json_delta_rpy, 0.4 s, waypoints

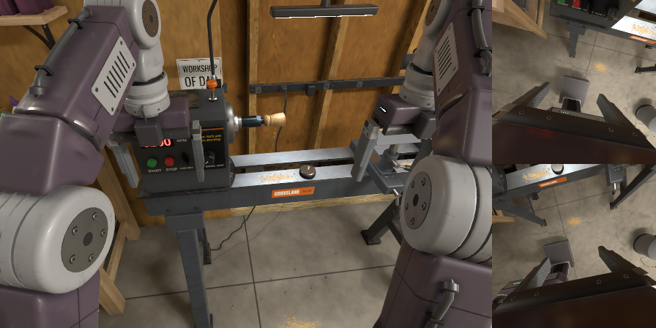R 355 -321 321, 0 0 -100, 0 -100 0, 110. L 397 88 315, 0 0 -100, 0 -100 0, 110. Camera 25 -11 646, 76 -10 -65, -13 -99 0

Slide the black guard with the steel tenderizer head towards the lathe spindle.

{"right": {"position": {"x": 0.3, "y": -0.2, "z": -27.3}}, "left": {"position": {"x": -0.7, "y": -0.2, "z": -27.9}}}
